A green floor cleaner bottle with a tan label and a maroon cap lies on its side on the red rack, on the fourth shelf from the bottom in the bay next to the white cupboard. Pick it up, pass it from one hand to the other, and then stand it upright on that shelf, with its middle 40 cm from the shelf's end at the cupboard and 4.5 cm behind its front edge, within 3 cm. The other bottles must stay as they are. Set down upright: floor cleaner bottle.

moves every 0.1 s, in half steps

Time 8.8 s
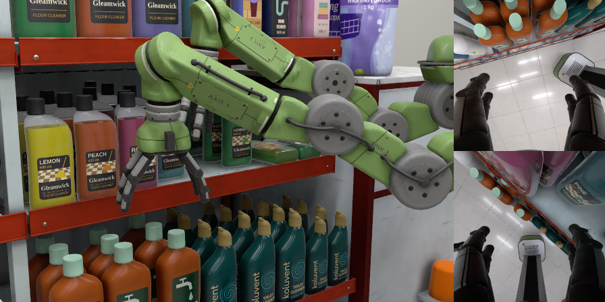C511 R482551570486599498515504599126t518426647i518574647m482574647r482426647e560525582 L471572506496599512592499538126t518574647i518426647m482426647r482574647e547536496

R504498502 L504498502t500499500i500501500m500501500r500499500
R506504508502502506500t500506500i500494500m500494500r500506500 L506498505500504503500t500494500i500506500m500506500r500494500
R509514515505506514500t500512500i500489500m500489500r500511500 L507500510499510506500t500488500i500512500m500512500r500488500
R515524526510512520500t500511500i500489500m500489500r500511500 L509500515499516511500t500491501i500507501m500507501r500493501
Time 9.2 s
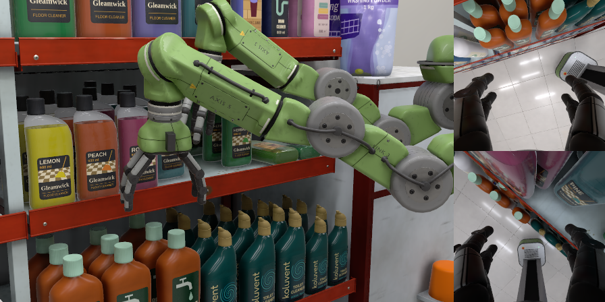C511 R483553573480598501517503598114t518435647i518565647m482565647r482435647e561529582 L471572507494599512594502534114t518565647i518435647m482435647r482565647e548537497

R518526534512516526500t500508500 L513500520498520514500t500491502i500515503m500515503r500485503
R522528541516518528500t500506502i500487502m500487502r500513502 L514498522497524515500t500503500i500501500m500501500r500499500
R523528546516520528500t500496500i500499500m500499500r500501500 L513498523497524515500t500501499i500501499m500501499r500499499
R525526549518522527500t500499499i500499499m500499499r500501499 L511498524498526517500t500501498i500498498m500498498r500502498
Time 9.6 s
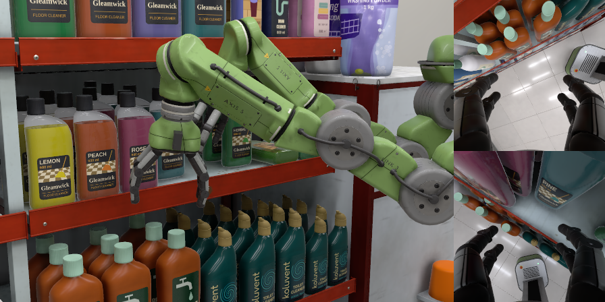C511 R486558582461591515531497595103t518438648i518557648m482557648r482443648e569548582 L473572512485598512598513518109t518564647i518439648m482439648r482561648e552543499

R529524551518522527500t500500499 L511500524499526516500t500497500i500501500m500501500r500499500
R534522554518522524500t500509501i500487501m500487501r500513501e549566505 L513498523498526514500t500483501i500524501m500524501r500476501
R538520559518522524500t500523500i500468499m500468499r500532499 L514498522497526515500t500499500i500499500m500499500r500501500
R544514564518524524500t500500499i500503500m500503500r500497500 L515496523497526515500
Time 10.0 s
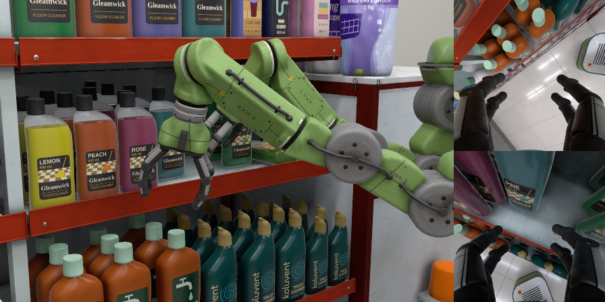C511 R493562594449579534547493588071t518453648i518540648m482540648r482460648e580563583 L475572516476596514597525498092t518556648i518448648m482448648r482552648e556550500

R554510570518526524500 L517496522498524514500i500488498m500488498r500512498
R565510574517526522500 L517496522498526514500
R570510578516526521500 L519496521497526515500
R574508577515526519500 L519494521497526515500
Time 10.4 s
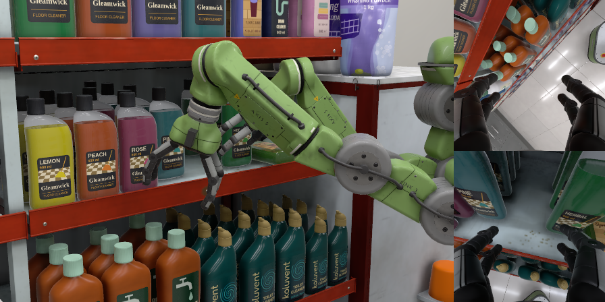C511 R506564610444565551563493577101t518441646i518558647m482558647r482442647e593577586 L478571521468593517592535479106t518561647i518440647m482440647r482560647e561555502

R576506575513524517500 L520496520498526514500
R580506575512524516500 L520496520498526514500
R582506571509524515500 L522496519497526512500
R584508569508524514500 L523494517497526512500
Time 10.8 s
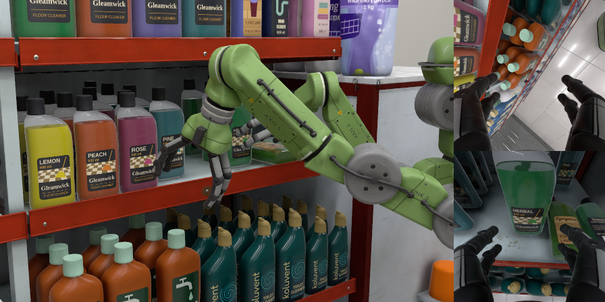C511 R523564626446553565575497566102t518441646i518559647m482559647r482441647e606587590 L482570525463590522582543462106t518561647i518439647m482439647r482561647e566560502

R584510567507524512500 L523494517497526512500
R574510557506520508500 L521496514497522512500
R559508543505516506500 L519498511499516508500
R536506528502512503500 L512498506498508504500
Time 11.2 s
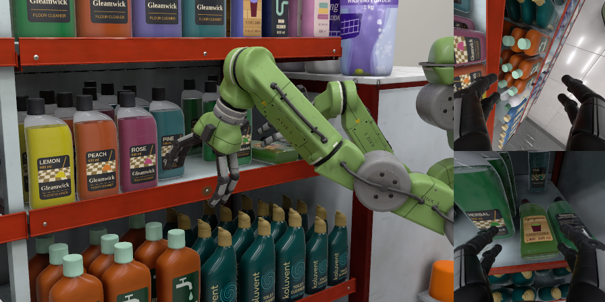C511 R537565637451547573583501556102t518441646i518559647m482559647r482441647e618594592 L486570528460588526572548450106t518561647i518439647m482439647r482561647e570563502

R517504512
R504502502502502499500 L500500500500502500500
hold
hold
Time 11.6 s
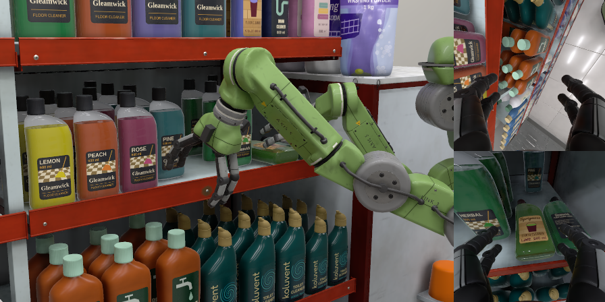C511 R538566638452547574584500554102t518441646i518559647m482559647r482441647e619595592 L485570529460588526571548449106t518561647i518439647m482439647r482561647e570563502

hold
hold
L504498499
R504498499 L506496498
hold
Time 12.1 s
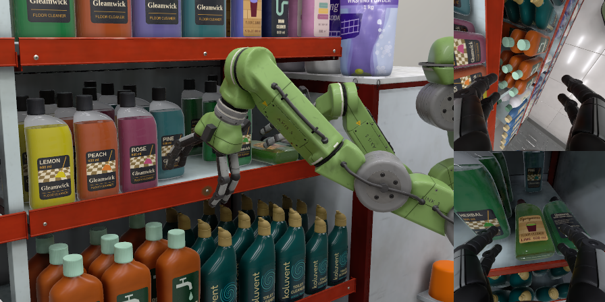C511 R538566638452547574584500554102t518441646i518559647m482559647r482441647e619594592 L486569528460588526571548449106t518561647i518439647m482439647r482561647e570563502

hold
R501500502 L503500500
R494510512
R487520523
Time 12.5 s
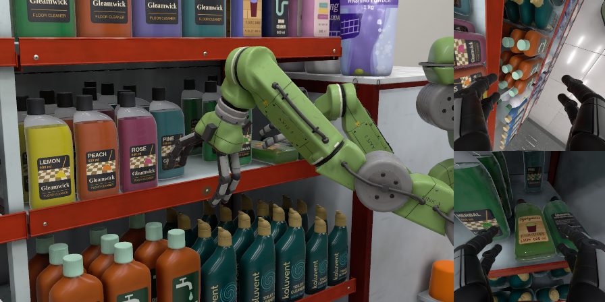C511 R537567639452547574584500554102t518441646i518559647m482559647r482441647e619595592 L486569528460588526571548449106t518561647i518439647m482439647r482561647e570563502

R483522523
R483520518
R486514505
R488508494
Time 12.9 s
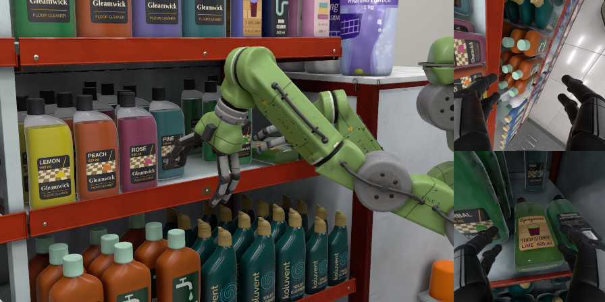C511 R534571642452547574584500554102t518441646i518559647m482560647r482441647e617597593 L486569529460588526571548449106t518561647i518439647m482439647r482561647e570563502

R493512490
R495520491t500504500i500499499m500499500r500501499
R498528494t500507500i500496499m500499500r500504499
R498534497t500506500i500496500r500504500
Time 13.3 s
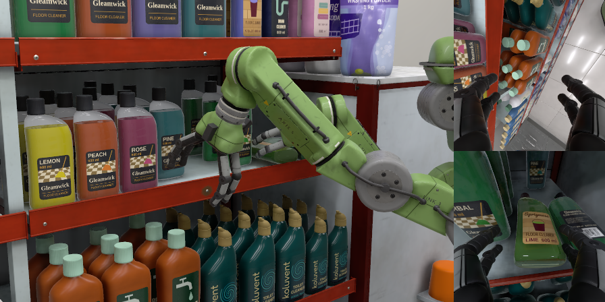C511 R533574641452547575584498554094t518446646i518556646m482566645r482444646e618598593 L486569528460588526571548449106t518561647i518439647m482439647r482561647e570563502

R499536498t500502500i500495500r500505500
R501526502i500494500r500506500
R503514500m500498501
R504504499t500495500i500499500r500505500
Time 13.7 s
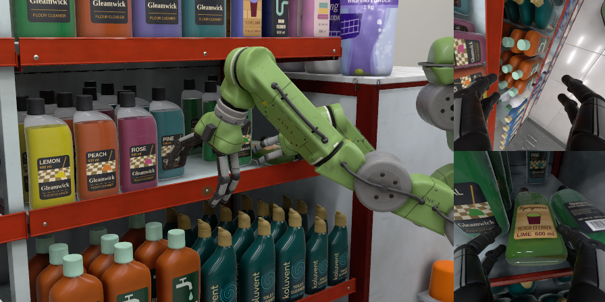C511 R532579641452547575584499554090t518447646i518552646m482562646r482449646e620601593 L486569529460588526571548449106t518561647i518439647m482439647r482561647e570563502

R504502499r500506500
Rr500506500
Rt500499500r500505500
R503500500r500505500
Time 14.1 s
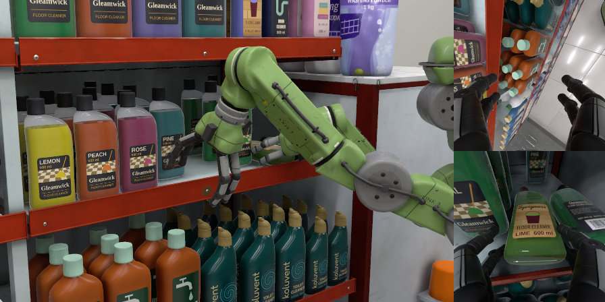C511 R533579641452547574584499554095t518442646i518553646m482562647r482456646e621601593 L486569528460588526571548449106t518561647i518439647m482439647r482561647e570563502

Rr500505500
Rr500505500
Rt500507501i500492501m500493501r500506500
Rt500520500i500475499m500475502r500523497
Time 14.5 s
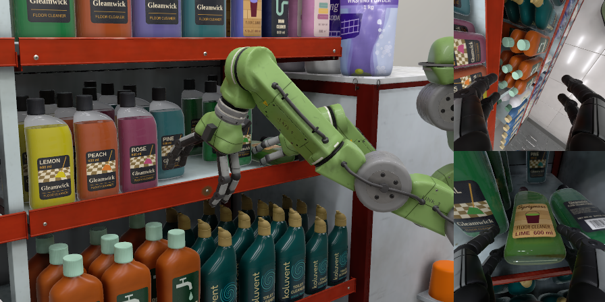C511 R533579641452547574584500554090t518446647i518552646m482558647r482458646e621601593 L486569528460588526571548449106t518561647i518439647m482439647r482561647e570563502

Rt500532497i500456493m500455497r500540489
Rt500536493i500445485m500445490r500552480
Rt500527494i500447484r500553479
Ri500450485
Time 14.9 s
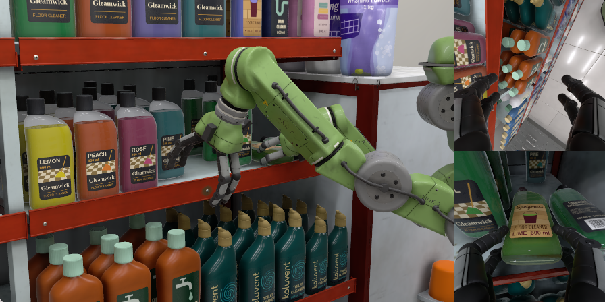C511 R533580642452546575584499554070t519459646i518545646m482549648r482458646e621601592 L486569529460588526571548449106t518561647i518439647m482439647r482561647e570563502

hold
hold
hold
hold
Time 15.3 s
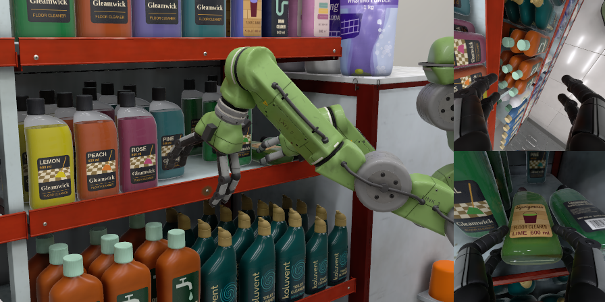C511 R533580641452546575584499554070t519459646i518545646m482549648r482459646e621601592 L486569529460588526571548449106t518561647i518439647m482439647r482561647e570563502

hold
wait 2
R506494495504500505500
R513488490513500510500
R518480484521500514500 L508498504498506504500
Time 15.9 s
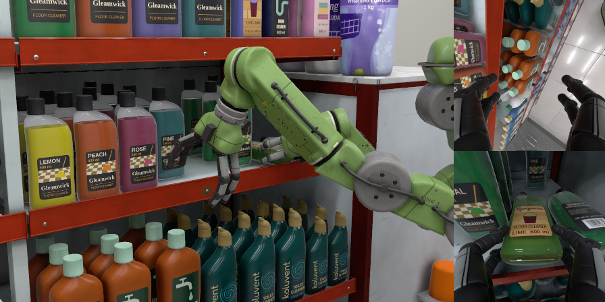C511 R534578640450540577584500554067t519461647i518544647m482548648r482459646e624602592 L486569529460588526571548448106t518561647i518439647m482439647r482561647e570563502

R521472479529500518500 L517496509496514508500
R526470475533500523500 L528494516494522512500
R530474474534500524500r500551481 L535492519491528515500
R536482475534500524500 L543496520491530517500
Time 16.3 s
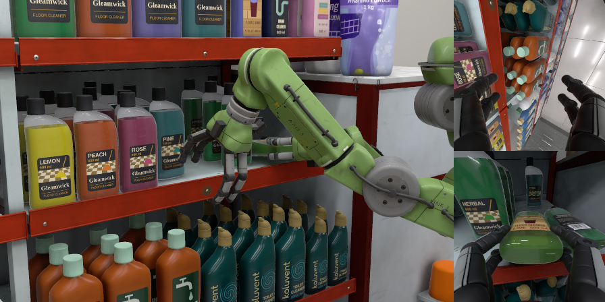C511 R539573636446515583584501554063t521462647i518542647m482547648r482461645e634607593 L491568533456585529556551435106t518561647i518439647m482439647r482561647e575566503

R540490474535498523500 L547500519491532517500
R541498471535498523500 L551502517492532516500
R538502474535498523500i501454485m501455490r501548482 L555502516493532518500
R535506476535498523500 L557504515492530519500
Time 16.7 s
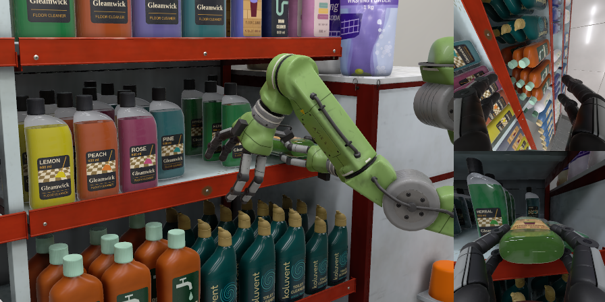C511 R547572630444486582583501556064t521462647i518542647m482547648r482461645e649610597 L502569537452581534532553421106t518561647i518439647m482439647r482561647e584572502

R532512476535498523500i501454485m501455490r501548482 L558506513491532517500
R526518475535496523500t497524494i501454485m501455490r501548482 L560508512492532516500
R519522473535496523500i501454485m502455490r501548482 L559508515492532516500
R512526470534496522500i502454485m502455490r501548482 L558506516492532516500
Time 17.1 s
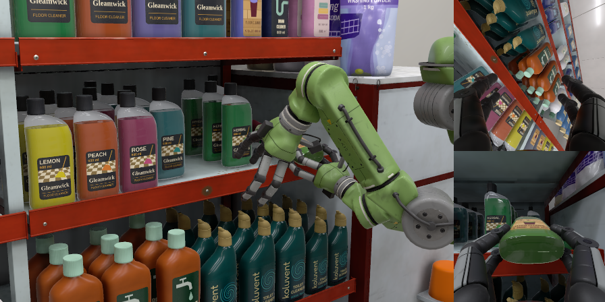C511 R552576624446458573581499559064t521462647i518542647m482547648r482461645e658611601 L514570540450577541506550414106t518561647i518439647m482439647r482561647e592580501

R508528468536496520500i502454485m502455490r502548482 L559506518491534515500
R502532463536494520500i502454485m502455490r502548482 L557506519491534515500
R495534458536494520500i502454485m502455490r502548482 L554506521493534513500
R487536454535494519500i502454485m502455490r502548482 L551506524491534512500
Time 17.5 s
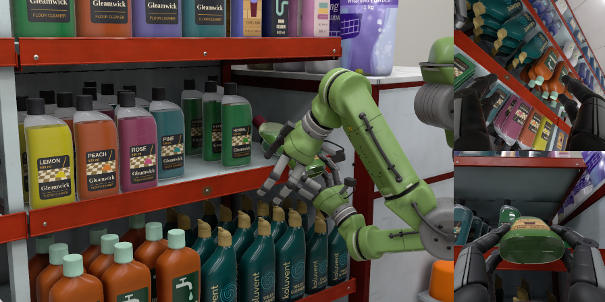C511 R552583616451435557578495562064t521462646i518542647m482547648r482461645e657614599 L526572545453574548479543412106t518561647i518439647m482439647r482561647e600585500

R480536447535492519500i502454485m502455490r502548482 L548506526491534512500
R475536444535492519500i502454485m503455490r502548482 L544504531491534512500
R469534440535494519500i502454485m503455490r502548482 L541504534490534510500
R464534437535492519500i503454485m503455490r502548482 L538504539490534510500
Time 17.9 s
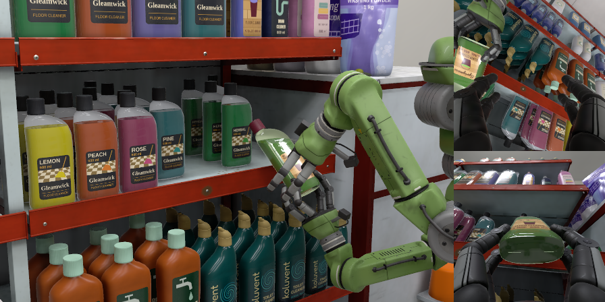C511 R546591602457417536576489565064t521462646i518542647m482547648r482461645e647620596 L535573552459574553455534418106t518561647i518439647m482439647r482561647e605586500

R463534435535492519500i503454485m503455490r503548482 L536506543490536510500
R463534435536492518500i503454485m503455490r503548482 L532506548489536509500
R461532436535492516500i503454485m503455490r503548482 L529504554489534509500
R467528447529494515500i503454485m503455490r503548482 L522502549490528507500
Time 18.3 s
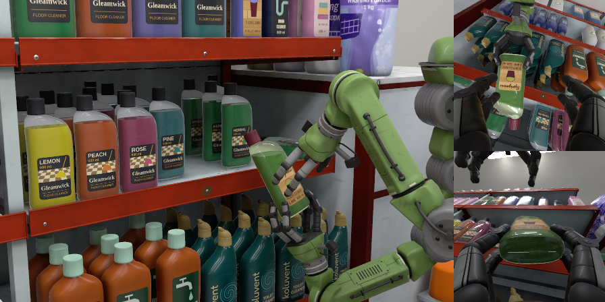C511 R538599588465407511573481566064t521462646i518542647m482547648r482461645e630623592 L541574563468576556433524430106t518561647i518439647m482439647r482561647e604586503

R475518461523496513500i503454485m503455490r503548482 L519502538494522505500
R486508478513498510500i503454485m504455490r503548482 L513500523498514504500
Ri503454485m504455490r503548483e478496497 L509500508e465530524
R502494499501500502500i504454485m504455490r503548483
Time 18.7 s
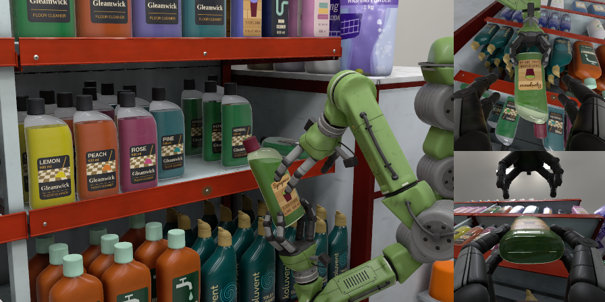C511 R536602583470405503572479566064t521462646i518542647m482547648r482461645e621623591 L543575567471576558427521435106t518561647i518439647m482439647r482561647e601588506

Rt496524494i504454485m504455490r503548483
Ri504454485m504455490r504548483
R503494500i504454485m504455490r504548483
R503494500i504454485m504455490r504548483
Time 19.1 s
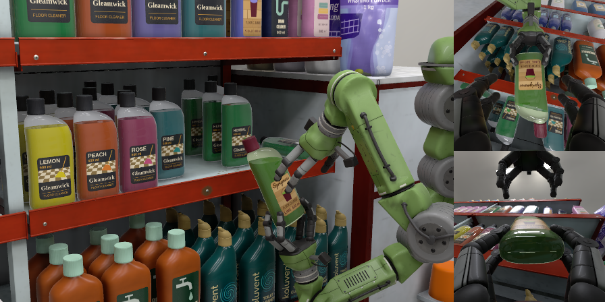C511 R535602583469405503572479566064t521462646i518542647m482547648r482461645e621623591 L543575567471576558427521435106t518561647i518439647m482439647r482561647e599589507

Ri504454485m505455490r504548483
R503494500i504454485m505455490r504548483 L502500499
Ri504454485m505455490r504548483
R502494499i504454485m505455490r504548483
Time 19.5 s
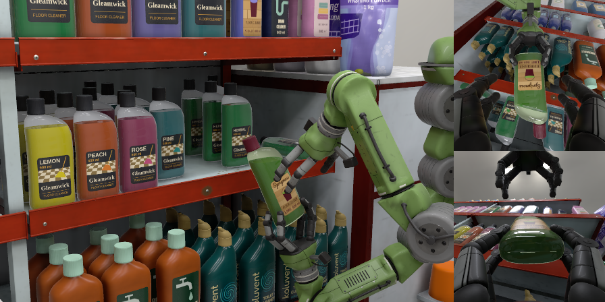C511 R536601583469405503572479566064t521462646i518542647m482547648r482461645e621623591 L543575567471576558427521435106t518561647i518439647m482439647r482561647e599589507

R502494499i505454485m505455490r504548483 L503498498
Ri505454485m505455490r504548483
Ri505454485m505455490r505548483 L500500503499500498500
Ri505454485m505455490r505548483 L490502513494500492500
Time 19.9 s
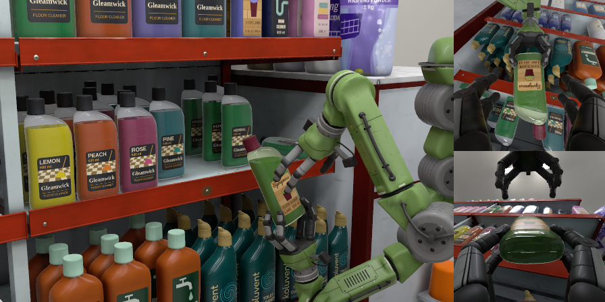C511 R536601583469405503572479566064t521462646i518542647m482547648r482461645e621623591 L542575568472577557427522435106t518561647i518439647m482439647r482561647e599589507

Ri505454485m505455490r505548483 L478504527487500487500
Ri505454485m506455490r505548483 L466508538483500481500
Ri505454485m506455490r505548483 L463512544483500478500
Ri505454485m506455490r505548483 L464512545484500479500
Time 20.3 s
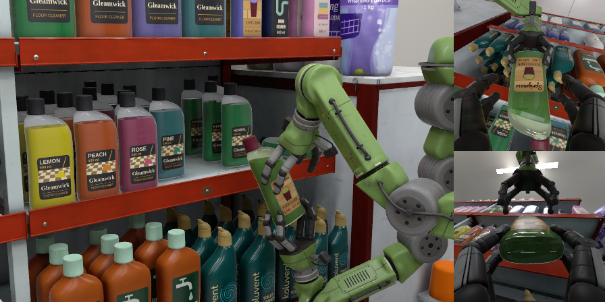C511 R535601584469405503572479566064t521462646i518542647m482547648r482461645e621623591 L535578576484587547431524432106t518561647i518439647m482439647r482561647e591579514

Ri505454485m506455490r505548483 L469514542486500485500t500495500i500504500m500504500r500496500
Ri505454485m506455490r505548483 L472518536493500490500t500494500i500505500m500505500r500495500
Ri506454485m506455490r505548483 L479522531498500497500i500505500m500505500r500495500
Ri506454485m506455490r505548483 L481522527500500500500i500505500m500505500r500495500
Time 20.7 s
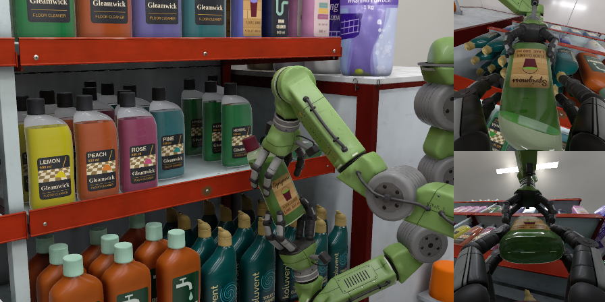C511 R535601584469405503572479566064t521462646i518542647m482547648r482461645e621623591 L529582584491590542432525431096t518556647i518444647m482444647r482556647e584574521

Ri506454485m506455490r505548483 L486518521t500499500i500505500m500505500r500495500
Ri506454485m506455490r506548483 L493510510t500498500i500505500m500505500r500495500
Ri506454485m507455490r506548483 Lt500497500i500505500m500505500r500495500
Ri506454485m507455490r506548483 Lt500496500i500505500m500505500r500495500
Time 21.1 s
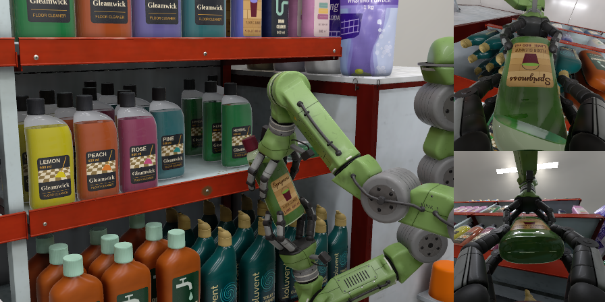C511 R535601584469405503572479566064t521462646i518542647m482547648r482461645e621623591 L527584586490590542432525431089t518553647i518449646m482450646r482550646e582576523

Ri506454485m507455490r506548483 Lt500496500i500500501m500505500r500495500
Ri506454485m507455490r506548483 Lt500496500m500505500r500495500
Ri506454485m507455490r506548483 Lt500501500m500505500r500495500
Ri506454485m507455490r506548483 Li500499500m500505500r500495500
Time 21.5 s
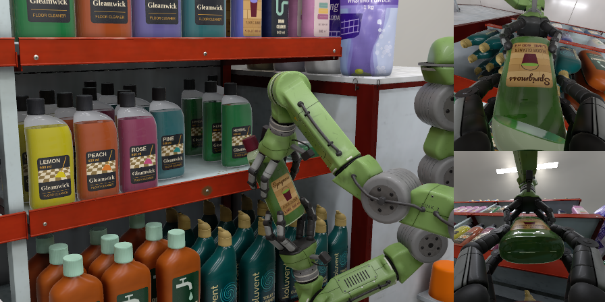C511 R536601584469405503572479566064t521462646i518542647m482547648r482461645e621623591 L527584586490590542432525431088t518552647i518447647m482456646r482544646e582576523

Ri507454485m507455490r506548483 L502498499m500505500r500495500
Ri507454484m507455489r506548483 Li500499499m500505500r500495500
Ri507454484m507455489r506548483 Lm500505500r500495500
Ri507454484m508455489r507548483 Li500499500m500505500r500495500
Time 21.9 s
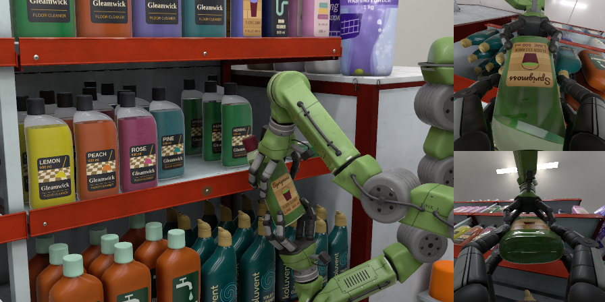C511 R535601584469405503572479566064t521462646i518542647m482547648r482461646e621623591 L527584586490590542432525431090t518553647i518447646m482460647r482539646e582576523

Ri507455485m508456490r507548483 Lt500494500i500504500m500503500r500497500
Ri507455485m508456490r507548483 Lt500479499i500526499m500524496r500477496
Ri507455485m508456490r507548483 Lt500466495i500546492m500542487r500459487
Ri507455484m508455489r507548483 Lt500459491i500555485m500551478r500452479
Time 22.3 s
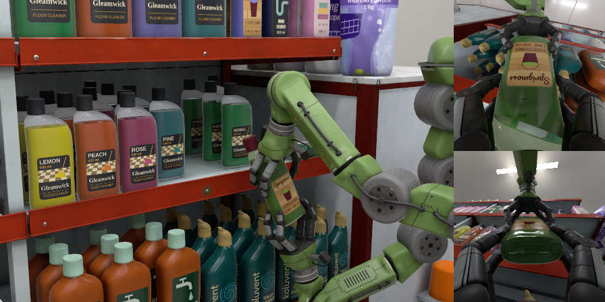C511 R536601583470405503572479566062t520463646i518541646m482546648r482462646e621623591 L527584586490590542432525431079t519547647i518451647m482465646r482532646e582576523

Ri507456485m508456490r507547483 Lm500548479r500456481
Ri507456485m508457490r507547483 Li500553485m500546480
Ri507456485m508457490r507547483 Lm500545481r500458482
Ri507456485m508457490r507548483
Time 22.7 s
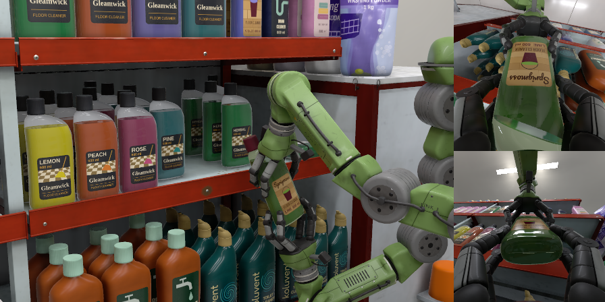C511 R536601583470405503572479566062t519463646i518541646m482545648r482462646e621623591 L527584586490590542432525431078t519546646i518452646m482466645r482531645e582576523

Ri508456485m508457490r507548483
R503498498t499515497i503470493m503471496r503533492
Rt499504500i501492500m501493500r501508500
Rt500499500i500501500m500501500r500500501
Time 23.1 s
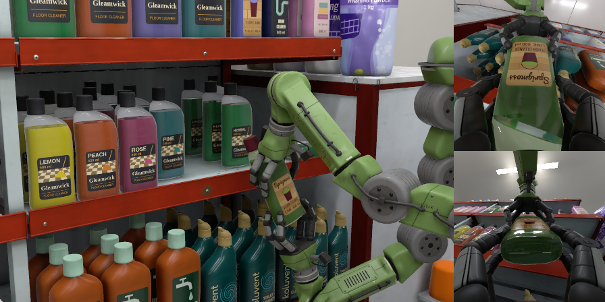C511 R536602583470405503572479566065t520462647i518542647m482546648r482460646e621623591 L527585586490590542432524431078t519546646i518452646m482467645r482531645e582576523

Rt500499500i500501500m500501500r500499500
R502496499t500498500i500501500m500502500r500499500
Rt499498500i500501500m500502500r500499500
Rt499491500i500505500m500507500r500493500
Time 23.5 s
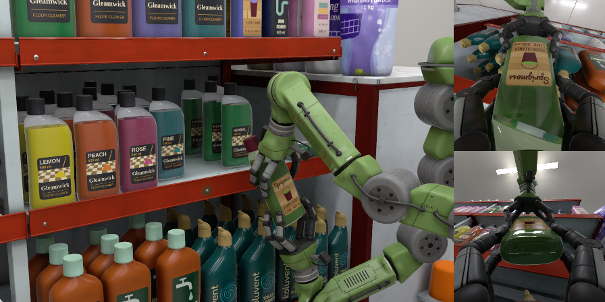C511 R536601584470405503573479565070t519459647i518545646m482549648r482457646e621623591 L527585586490590542432524431079t519546646i518451646m482467645r482532646e582576523

Rt499484500i500512500m500515499r500486500
Rt499485500i500514500m500517499r500484500
Rt499493500i500507500m500508499r500492500
Rt500499500i500501500m500500499r500498500
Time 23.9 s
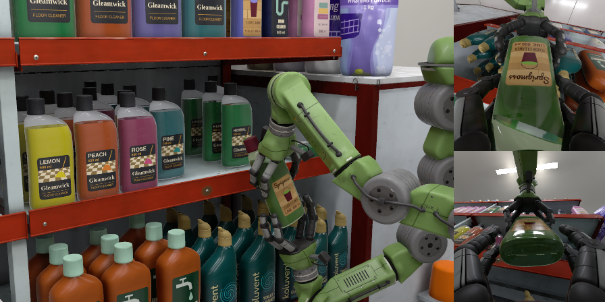C511 R535601584470405503573479566097t518444647i518557647m482563647r482443647e621623591 L527585586490590542432525431079t519546646i518451646m482467645r482532646e582576523

Rt500501500m500495499r500502500
R506504498t500496500i500503500m500501499r500497500 L500490497t499463491i500552485m500544482
R512522496i500504500m500502500r500496500 L492474499
R519538495t500496500m500501500 L477458500
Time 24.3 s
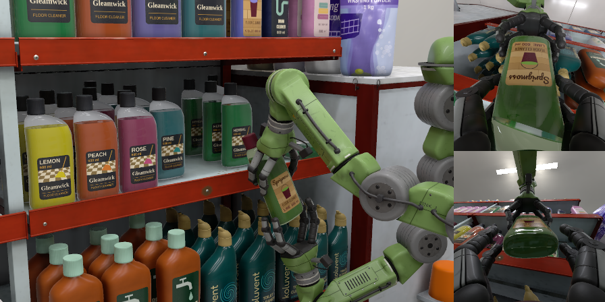C511 R537605583470405503572479566102t518441647i518559647m482562647r482441647e621623591 L526582587490590542432525431079t519546646i518451646m482467645r482532646e581575524

R522544493m500498500 L453444501503504500500
R527546489 L434440503504506502500
R529544482e481494492 L427432503506506508500
R531540478 L435428507506506518500
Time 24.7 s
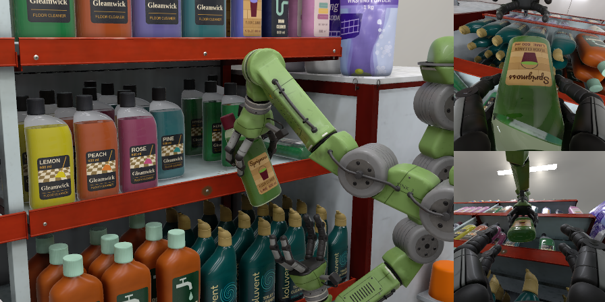C511 R542614581469405503572479566104t518440647i518560647m482560647r482440647e618623590 L511570588489589545428524435079t519546646i518451646m482467645r482532646e571564527

R530532477 L459424512506506528500
R527524479 L484428515507504535500
R519510488 L499432516506502538500i501553485
L505440514506500534500
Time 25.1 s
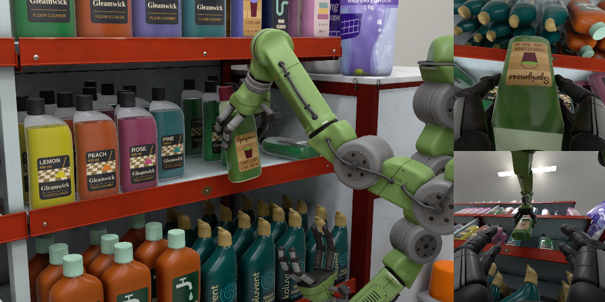C511 R546619578470405503572479566104t518440647i518560647m482560647r482440647e617622589 L506556592469582549423508437079t519546646i518451646m482467645r482532646e569560530

R502498499 L506454511505500526500
L503468508503500520500
hold
hold
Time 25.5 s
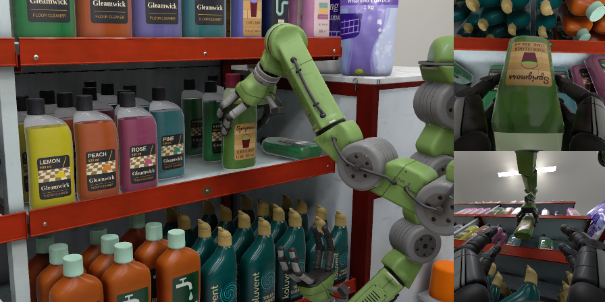C511 R546619578470405503572479566104t518440647i518560647m482560647r482440647e616622589 L506551593460577550422500437079t519546646i518451646m482467645r482532646e571562531

L505494496
hold
L505494496
hold
